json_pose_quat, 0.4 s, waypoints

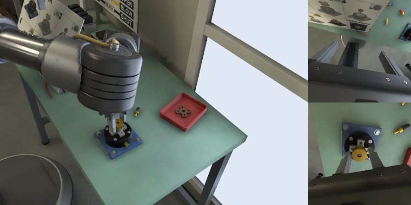R 365 -420 81, 0 0 -100, 94 33 0, 44. L 315 -33 351, 0 0 -100, 0 -100 0, 110. Camera 53 -922 749, 49 53 -70, 78 -62 7
{"right": {"position": [0.365, -0.420, 0.081], "rotation": [0.000, -0.579, -0.816, 0.000], "gripper": 0.044}, "left": {"position": [0.315, -0.033, 0.351], "rotation": [0.000, -1.000, 0.000, 0.000], "gripper": 0.110}}

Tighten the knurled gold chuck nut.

{"right": {"gripper": 0.025}}
